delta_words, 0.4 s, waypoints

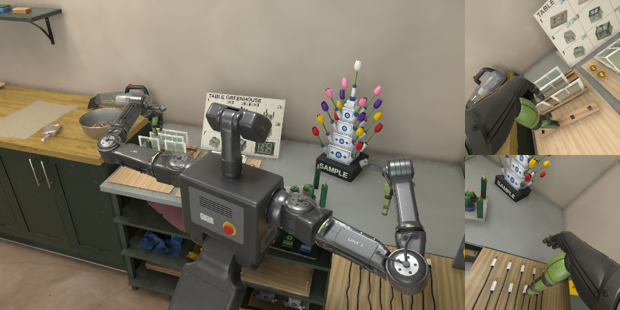R 510 810 996, 0 100 0, 54 0 84, 96, tips 15 -12 123, 21 106 124, 4 106 125, -13 107 122, -28 104 102. L -364 871 1624, 1 100 1, -29 1 -96, 19, tips 15 -23 124, 15 -70 125, 6 -44 74, -10 -40 66, -22 -39 60. Base. Camera 1065, -1 53 85, 100 1 0

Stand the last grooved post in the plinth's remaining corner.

R right 0 L left 57 down 18 away 2 ccw 5 close 1t500500500i500500501m500500499r500500499l500500500 B500500500
